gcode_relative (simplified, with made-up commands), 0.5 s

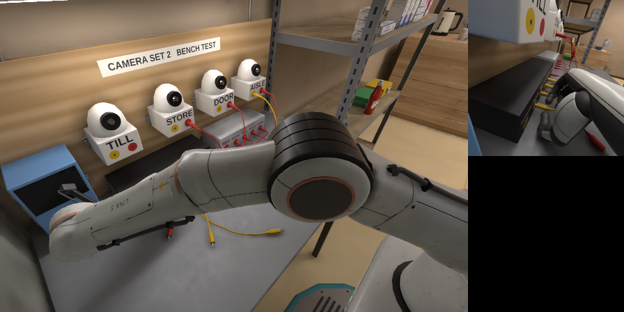R 728 248 812, 45 -24 -86, -1 -96 27, 9, tips 23 45 154, 25 89 156, 9 63 96, -14 58 85, -31 58 76. Base. Camera 240 401 1344, 55 -55 -63, -71 -71 0

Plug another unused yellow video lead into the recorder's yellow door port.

G91 G1 X-5.1 Y-0.8 Z-1.4 A0.4 B0.7 C0.8 S7.1
M100 (thumb) -0.1 1.0 0.0
M100 (index) 0.8 -2.9 0.3
M100 (middle) 0.1 -1.0 7.9
M100 (ring) 0.1 0.8 6.4
M100 (little) 0.2 -1.4 6.9
M100 (base) -0.3 0.0 0.0
